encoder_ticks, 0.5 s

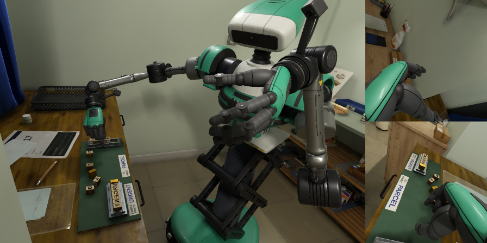R joints 60 62 -57 71 115 -71 -62, 523 -342 840, -14 14 -98, 49 87 5, 26, tips 15 18 124, 15 75 126, 6 44 73, -10 41 64, -22 40 56. L joints 57 31 -3 122 30 -96 110, 569 236 1246, 72 -64 -26, -59 -77 25, 96, tips 15 12 123, 21 -106 124, 4 -106 125, -13 -107 122, -28 -104 102. Torso joints 235. Base. Camera 825 443 1364, -62 -65 -45, -76 64 12
2734,2749,1396,2851,3359,1238,1345,26,15,18,124,15,75,126,6,44,73,-10,41,64,-22,40,56,2692,2397,2014,3434,2394,961,3297,96,15,12,123,21,-106,124,4,-106,125,-13,-107,122,-28,-104,102,235,0,0,2048

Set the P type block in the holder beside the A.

2741,2613,1399,2815,3328,1394,1519,26,15,18,124,15,75,126,6,44,74,-10,41,66,-21,39,59,2692,2397,2014,3435,2394,960,3297,96,15,12,123,21,-106,124,4,-106,125,-13,-107,122,-28,-104,102,236,0,0,2048
